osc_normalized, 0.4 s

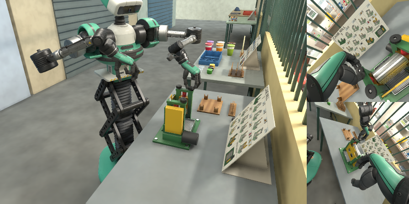R 415 -223 333, -1 0 -100, 35 94 0, 42, tips 15 18 124, 24 76 126, 6 76 125, -10 41 66, -21 39 59. L 509 118 230, -1 1 -100, -94 -35 0, 19, tips 22 -29 124, 23 -65 125, 5 -63 124, -10 -41 63, -21 -39 57. Base. Camera 1272 -757 706, -70 56 -44, 63 78 -1

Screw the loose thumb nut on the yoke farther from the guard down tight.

[0.000, 0.000, 0.000, 0.000, 0.000, 0.000, 0.11, 0.000, 0.000, 0.000, 0.000, 0.000, 0.000, 0.000, 0.000, 0.000, 0.000, 0.000, 0.000, 0.000, 0.000, 0.000, -0.002, -0.002, 0.000, -0.016, 0.009, -0.667, 0.94, -0.032, 0.002, -0.007, -0.002, 0.007, -0.005, 0.003, -0.010, 0.007, 0.001, 0.001, -0.017, -0.002, 0.000, -0.014, 0.000, 0.000, 0.000]
